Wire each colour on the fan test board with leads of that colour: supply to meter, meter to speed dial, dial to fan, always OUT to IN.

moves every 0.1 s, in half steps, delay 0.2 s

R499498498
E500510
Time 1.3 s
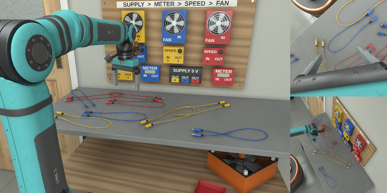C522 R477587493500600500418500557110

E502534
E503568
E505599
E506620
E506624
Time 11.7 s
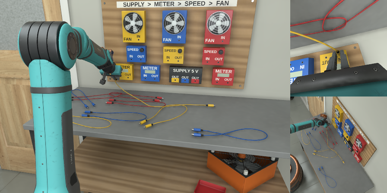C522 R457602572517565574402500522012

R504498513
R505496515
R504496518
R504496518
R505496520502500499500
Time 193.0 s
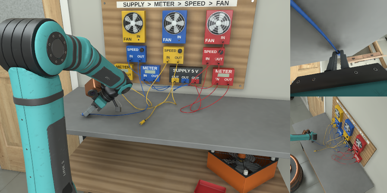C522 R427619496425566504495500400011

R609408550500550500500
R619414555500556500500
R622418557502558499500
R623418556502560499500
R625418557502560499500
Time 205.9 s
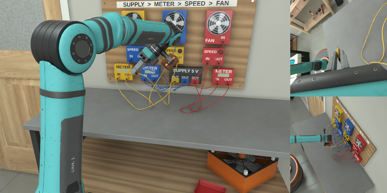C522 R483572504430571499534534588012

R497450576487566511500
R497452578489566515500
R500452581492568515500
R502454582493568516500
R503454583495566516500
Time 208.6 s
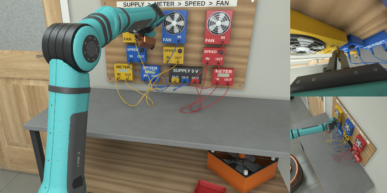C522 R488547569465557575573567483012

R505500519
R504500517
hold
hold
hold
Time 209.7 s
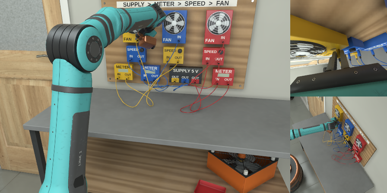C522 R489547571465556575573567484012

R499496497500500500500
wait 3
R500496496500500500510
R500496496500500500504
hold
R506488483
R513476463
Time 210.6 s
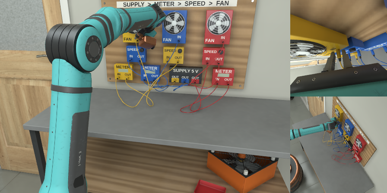C522 R489547571465556575573567484018

R519458439
R521448421
R504452406
R483462395500500500520
R471474391
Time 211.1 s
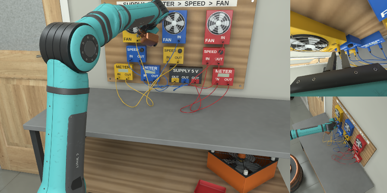C522 R492541562465556575573567484016

R475480393
R486486409
R492492429
R496496457
R496496479
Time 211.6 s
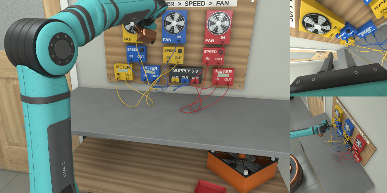C522 R488535539465556575572567484036

hold
hold
R499498497
hold
hold
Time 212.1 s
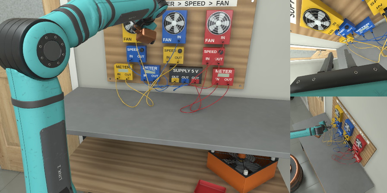C522 R487535534465556575572567484036

hold
hold
hold
hold
hold
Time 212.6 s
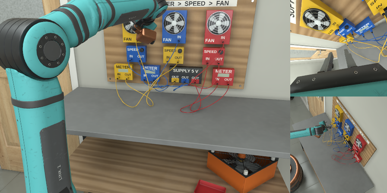C522 R487535534465556575573567484036

done
